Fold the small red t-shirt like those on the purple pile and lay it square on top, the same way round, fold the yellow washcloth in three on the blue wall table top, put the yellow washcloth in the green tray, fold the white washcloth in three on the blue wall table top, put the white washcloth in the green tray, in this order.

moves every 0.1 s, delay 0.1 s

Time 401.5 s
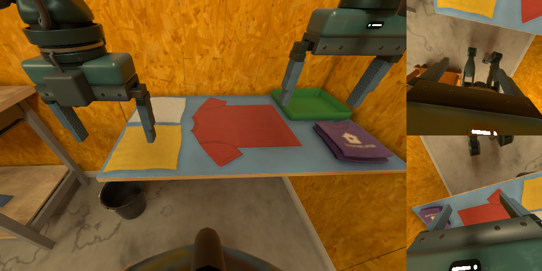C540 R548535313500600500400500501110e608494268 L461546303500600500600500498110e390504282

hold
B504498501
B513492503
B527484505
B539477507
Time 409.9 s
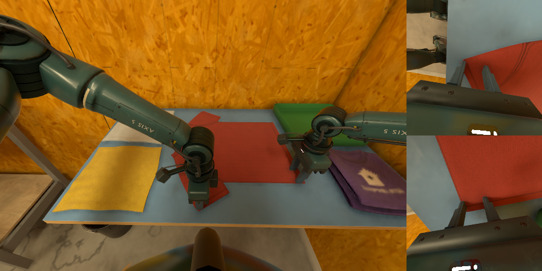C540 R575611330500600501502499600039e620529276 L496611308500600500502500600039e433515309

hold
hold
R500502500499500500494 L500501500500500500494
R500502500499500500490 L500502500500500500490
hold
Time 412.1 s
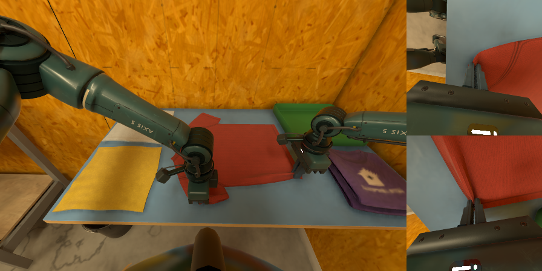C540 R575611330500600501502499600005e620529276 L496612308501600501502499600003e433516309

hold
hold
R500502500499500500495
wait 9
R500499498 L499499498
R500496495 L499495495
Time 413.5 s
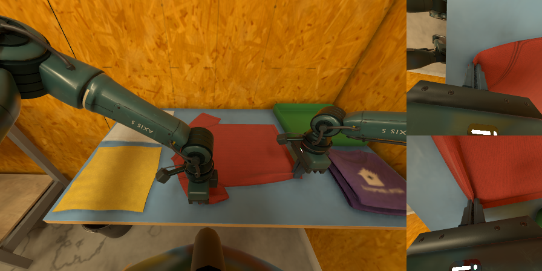C540 R575611330500600500502500600003e620529276 L496612308501600501502499600003e433515309

R500493490 L500490491
R500492486 L500487488
R500494483 L500488486
R499496482 L500489485
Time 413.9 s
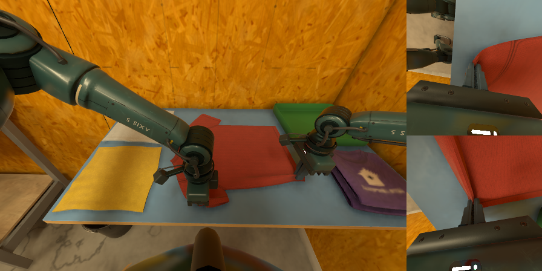C540 R575609326500600500502500600003e622529273 L496608305501600501502499600003e432513308

R500497482 L499491483499500501500
R500498482 L499491482
R499499482e508507486 L500493483e504490496
R499499481e508510486 L500494482
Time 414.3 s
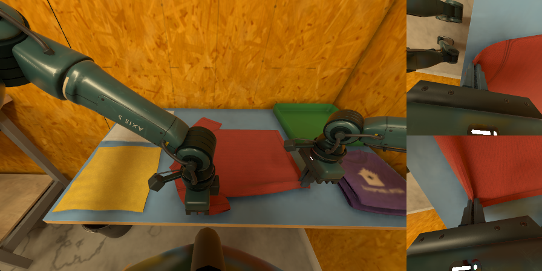C540 R574607319500600500502500600003e625529267 L496604298500600500502500600003e432510307

R500499481 L500496481
R500500482 L500497482
R500500486 L499498485
R500500490 L499499489
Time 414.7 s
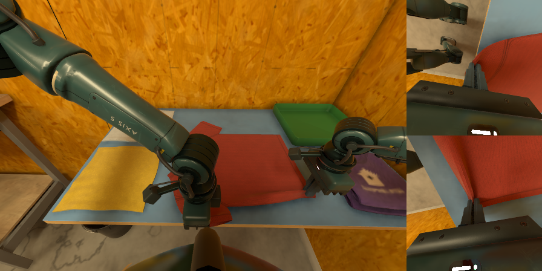C540 R574607311500600500502500600003e628533262 L496602291500600500502500600003e434506306

R500500495 L500500494
R500500498
hold
hold
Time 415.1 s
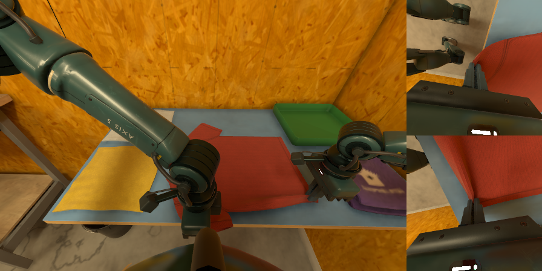C540 R574607308500600500502500600003e629533260 L496602288500600500502500600003e435506305

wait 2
R500499501499500500500 L500497502
R500498502498500500500 L500493504499500500500
R500497503496500500500 L500488508498500500500
R500497503495501500500 L500486511497500500500
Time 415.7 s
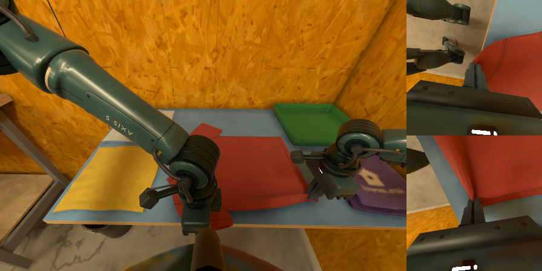C540 R574606309500600498502502600003e628533260 L496600289500600499502501600003e434505305

R500496505494500500500 L501483515496500500500
R500495506493500500500 L501482518495500500500
R500495506492500500500 L501482520494500500500
R501495505491500500500 L501484521494500500500
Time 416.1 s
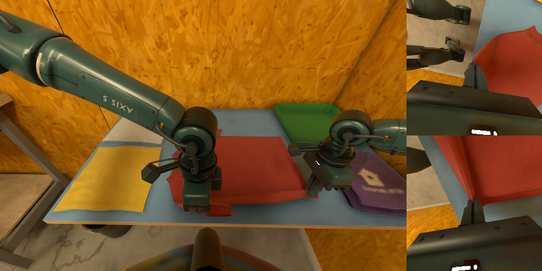C540 R574605311500599489502511599003e626531265 L496593296500600493502507600003e428506304

R501495505491500501500 L501485523493501500500
R500495505491500501500 L500485524493501500500
R500495505491500500500 L500487525492500500500
R500496505491500500500 L501489525493500500500
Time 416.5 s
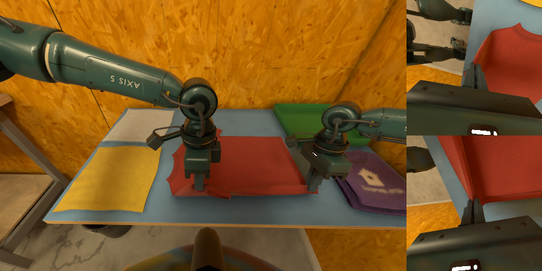C540 R574602313499597476502524597003e623530270 L496586305500599483502517598003e425509305

R500497506490500500500 L501493525493500500500
R500498506490500500500 L501496525492500500500
R500498506491500500500 L500501526492500501500e511511506
R501499506491500500500 L501503527492500501500
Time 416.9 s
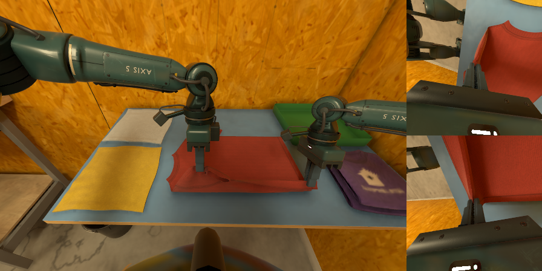C540 R574601315499593463502537593003e619529277 L496584316500596472502528596003e426513307

R501499506490500500500 L501505527493500500500
R500499506490500500500e486499517 L501507527492500500500
R500499506491500500500 L500508526493500500500
R500499506491500500500 L501510524493500500500
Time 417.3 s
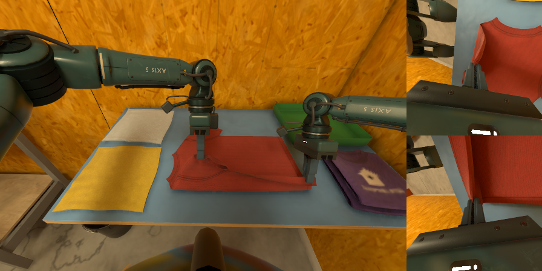C540 R574601318499587451502549587003e614530283 L497586327499592461502539592003e432519310

R500501505492500500500 L500513523494500500500
R500502506493500500500 L500516522494500500500
R501504505493500500500 L500519520494500501500
R500506504493500500500 L501521518494500501500
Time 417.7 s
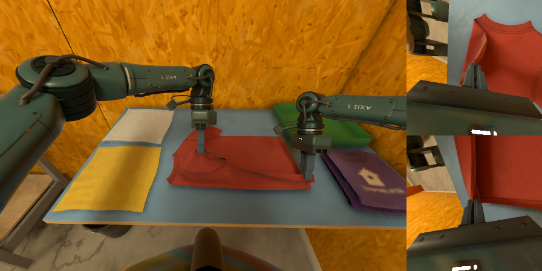C540 R574601320499581442502558581003e609531289 L497591336500588452502548588003e441528313

R500507503494500500500 L501523517495500500500
R500507503495500500500 L500523516497500500500
R500507502496500500500 L500521512498500500500
R500507502497500500500 L500518508
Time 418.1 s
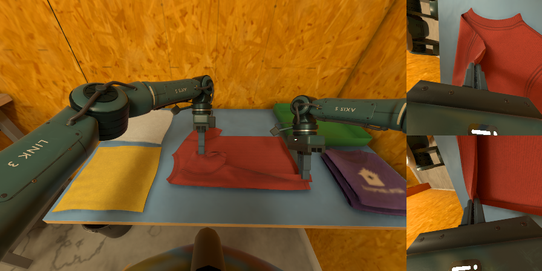C540 R574604322499576435502565576003e605534293 L497601343499584446502554584003e452539313

R500505501 L500514506
R500504500499500500500 L500511504
L501506502
L500502501
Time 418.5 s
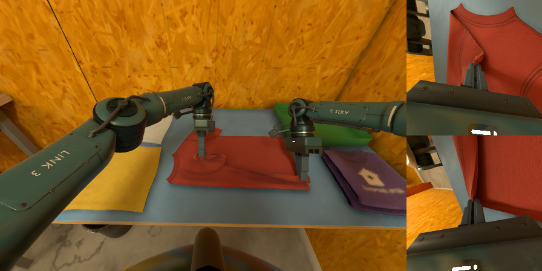C540 R574606322499574433502567574003e603536295 L497606345499584446502554584003e459545312

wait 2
L500500499499500500500
L500501497
R500501500 L500502494498500500500
L499501492498500500500
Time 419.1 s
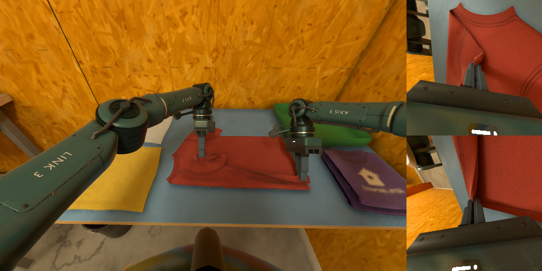C540 R574606322499574433502567574003e603536295 L497607345499584445502555584003e460546311

R500501500 L500502491498500500500
L500502492
R500501499 L500502494498500500500
L500501496
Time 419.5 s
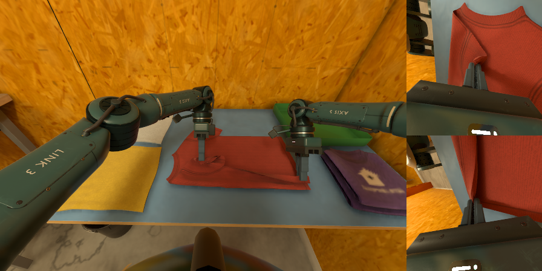C540 R574606322499575433502567574003e603536295 L497607341499583444502556583003e456545312

hold
L500500499
hold
hold
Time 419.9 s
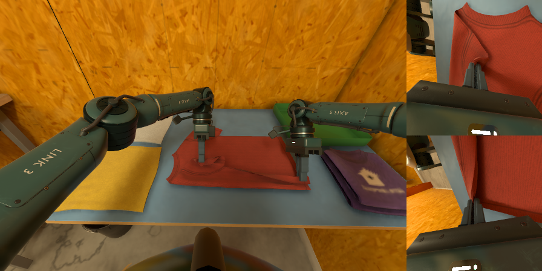C540 R574607322499574433502567574003e603536295 L497608340499582443501557582003e455545312

R500500500500500500511 L500500500500500500511
R500499501 L500499501
R500499503500500500513 L500499502500500500514
R500499505 L500499504502500500500
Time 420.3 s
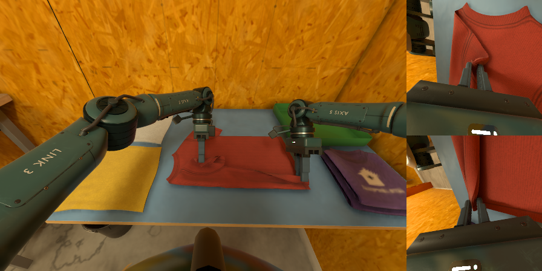C540 R574606322499575433502567575018e603536295 L497607341499582443501557582019e455545312

R500500506 L500499507504500500500
R500501511502500500500 L500499511507500500500
R500501515504500500504 L500499515509500500504
R501501519507500500500 L500499518510500500500
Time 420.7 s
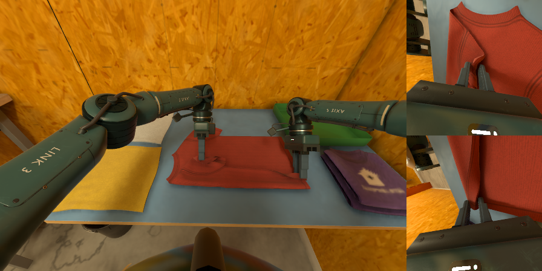C540 R574606326499576435502565576024e601537296 L497607344499586449502551586024e455544312

R501501521509500500500 L500499520511500500500
R501499522512500500500 L501497521513500499500
R500496523514500499506 L501493520514500499506
R500489524516500499500e505485494 L500487518515500500500
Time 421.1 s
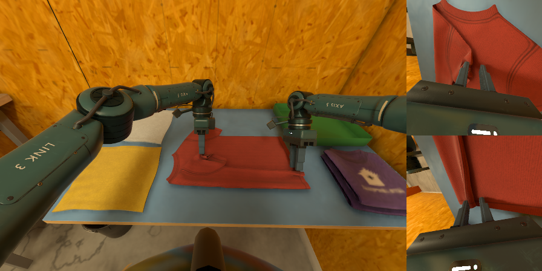C540 R575606334499584446501554584028e600536297 L497606352500593464502536593029e454541313

R501483524518500500505e508481492 L500483516515500500505e485474500
R501478523519500500500 L500478514515500500500e485471499
R500476521520500499505 L500475511514500500505e484471497
R500477518520500499500 L500477507512500499500
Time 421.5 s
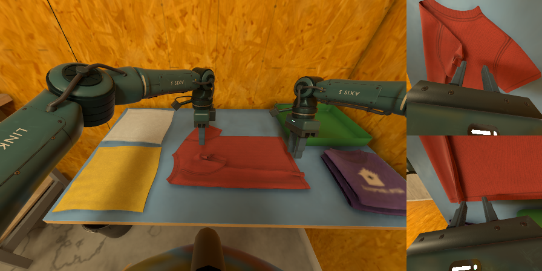C540 R575599344499595469502531595039e603529294 L497599359499599485502515599040e448531313

R500479515519500500500 L500480505510500499500
R500484511517500500500 L500485504508500500500
R500490508515500500500 L500490503506500500500
R500495504509500500500 L500495501
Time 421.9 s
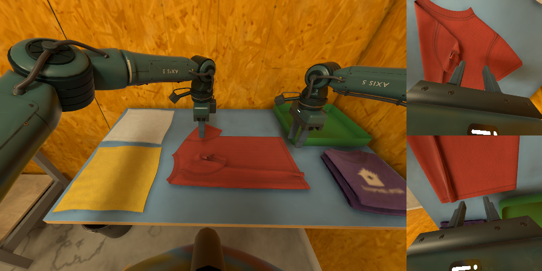C540 R575591350500600495502505600040e609524288 L497591361500600499502501600040e443522312

hold
hold
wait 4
R500501499
hold
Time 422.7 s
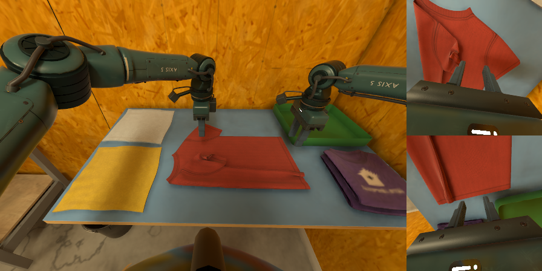C540 R575590350500600500502500600040e611523285 L497590361500600500502500600040e442521311

hold
hold
L500503496500500500503
L501506491500500500511
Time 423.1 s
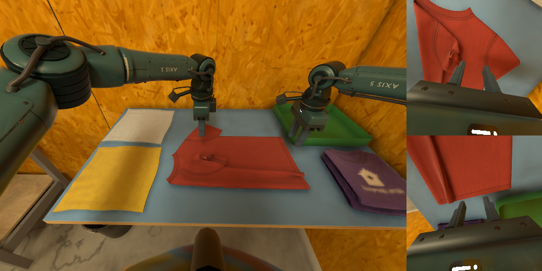C540 R575591350500600500502500600040e611523285 L497590361500600500502500600041e442521311

L502510486
L503513483500500500508
L503516481
L503518482
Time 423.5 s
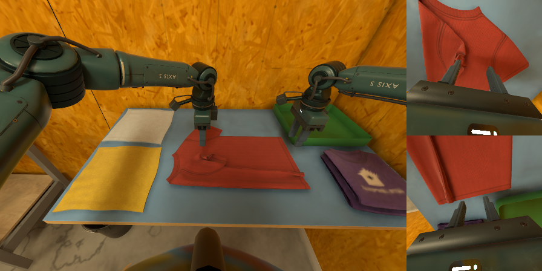C540 R575591350500600500502500600040e611523285 L498595355500600500502500600059e440521311

L503520484
L502521487
L502522492
L502522498500500500497
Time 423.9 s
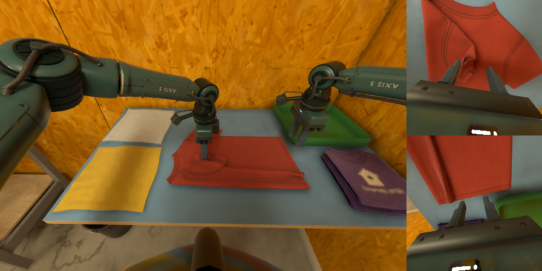C540 R575591350500600500502500600040e611523285 L499603349500600500502500600059e439522312

L502517508
L501510518500500500494
L501505523
L500502525500500500493
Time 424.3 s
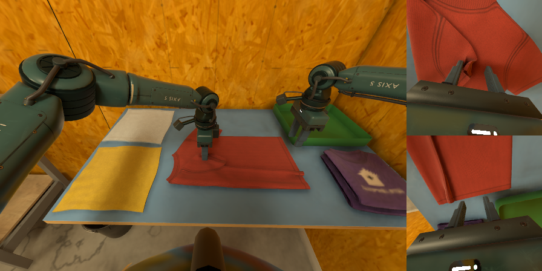C540 R575591350500600500502500600040e611523285 L500609353500600500502500600050e441528313

L501500526
L501500526501500500493
L501500526
L499498525
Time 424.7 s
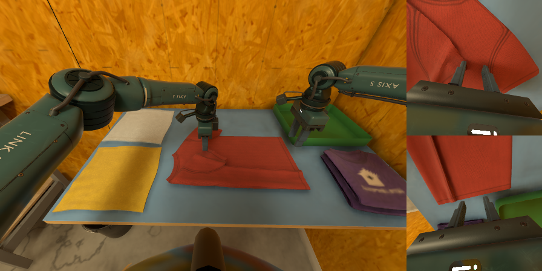C540 R575591350500600500502500600040e611523285 L500610364500600500502500600036e447533313

L497491520
L495483514
L493478509
L493477506500500500497
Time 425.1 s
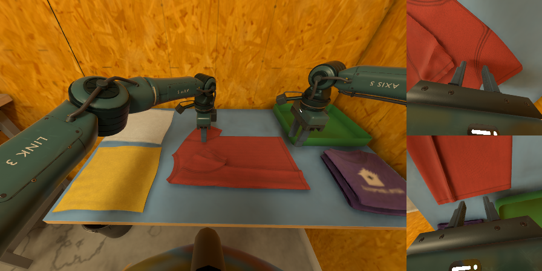C540 R575591350500600500502500600040e611523285 L499605371500600500502500600036e453536313

L494481504
L496486501
L498492500
hold
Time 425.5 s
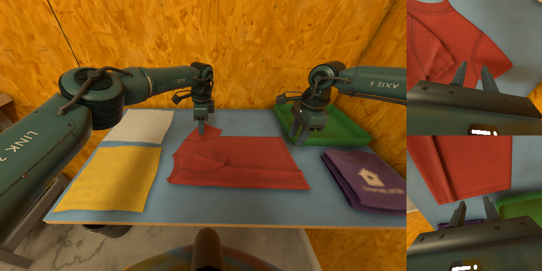C540 R575591350500600500502500600040e611523285 L497598372500600500502500600033e452532313

hold
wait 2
L499500494
L497501486e482486499
L494500477
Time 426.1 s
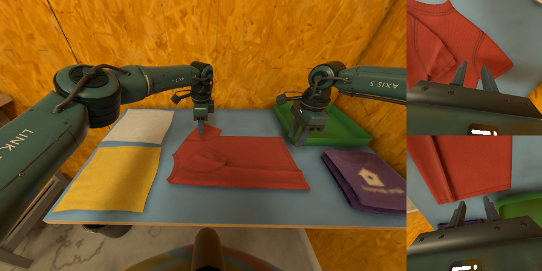C540 R575591350500600500502500600040e611523285 L496598371500600500502500600033e451531313

L493501471500500500497
L492501468
L492501467
L493501467
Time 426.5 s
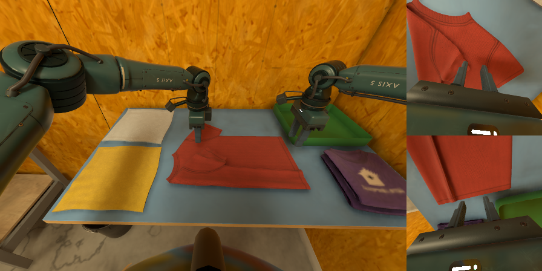C540 R575590350500600500502500600040e611523285 L493598359500600501502499600030e439523312

L493502467
L492503468
L491504468499500500496
L492507469
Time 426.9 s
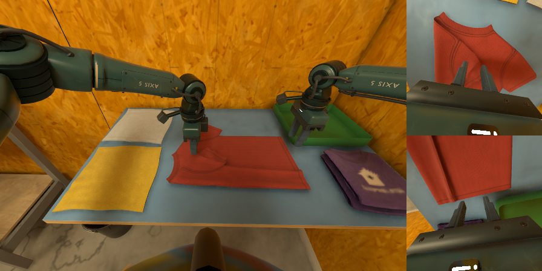C540 R575590350500600500502500600040e611523285 L490599345500600501502499600030e430518310

L493510470
L495516474
L497521479
L498521487e502504502
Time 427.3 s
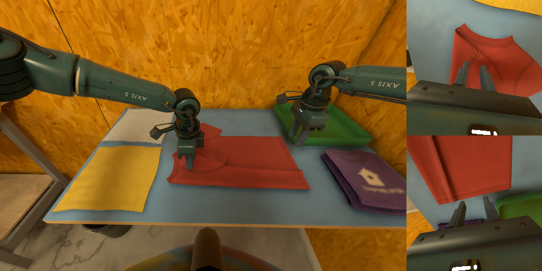C540 R575590350500600500502500600040e611523285 L488604334500600500502500600026e424516308

L499518493
L500510495
L501504493
L500500492
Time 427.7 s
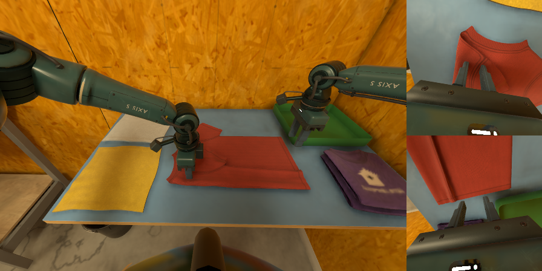C540 R575591350500600500502500600040e611523285 L487610330500600500502500600026e425518309

L499500492
L499500491
L500500491
L500500491
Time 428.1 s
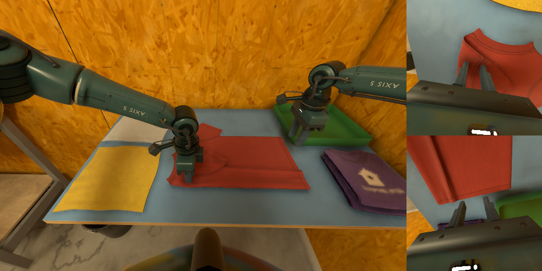C540 R575591350500600500502500600040e611523285 L487610326500600500502500600026e425517308

L499500493
hold
L500500499
hold
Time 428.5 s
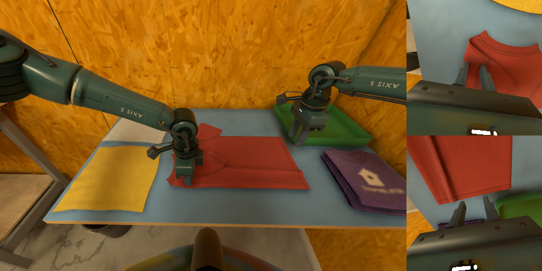C540 R575591350500600500502500600040e611523285 L487610324500600500502500600026e424516308

hold
L500501497
R500501500 L500501494
R500502500 L499501492
L499499493
R500502499 L499491495
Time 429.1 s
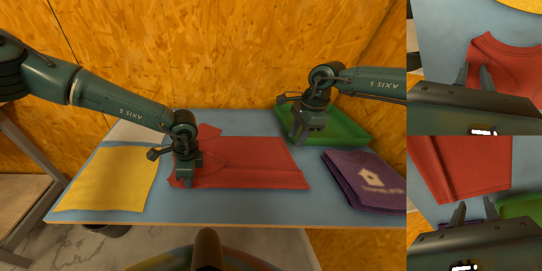C540 R575591350500600500502500600040e611524285 L487610322500600500502500600026e424516308

R500503499 L500481500
R500504498 L503474512
R500504499500500500494 L506472525500500500503
R501503499 L508479536
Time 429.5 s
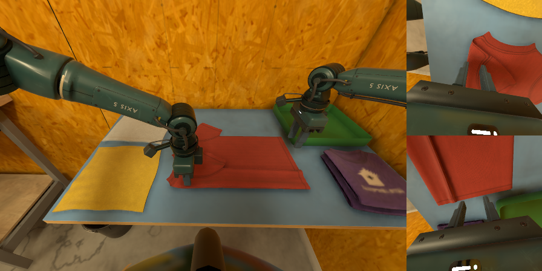C540 R575592350500600500502500600040e611524285 L487604323500600500502500600026e423513306

R501503499 L509489542
R500503499 L509496545e520510508
R500503499 L510498546500500500503
R500503499 L509499546
